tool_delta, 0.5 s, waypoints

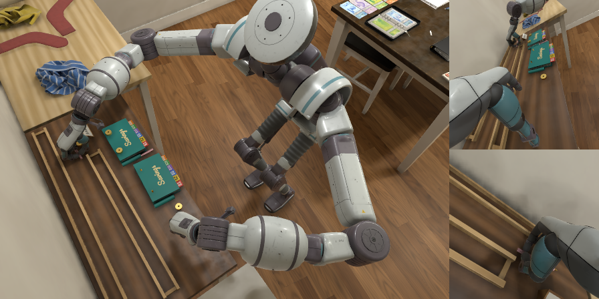R -582 1210 767, -1 100 -1, -80 -1 -61, 0, tips 24 46 133, 27 69 135, 9 54 83. L -109 1130 403, 0 100 -1, 86 0 -51, 83, tips 21 14 152, 21 -124 154, 9 -54 93. Camera 1218, 1 83 55, 100 -1 0

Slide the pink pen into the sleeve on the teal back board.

R532475445500500487500t501502499i501498499m500501498 L500500500500500500499t500500500i500495498m500500500
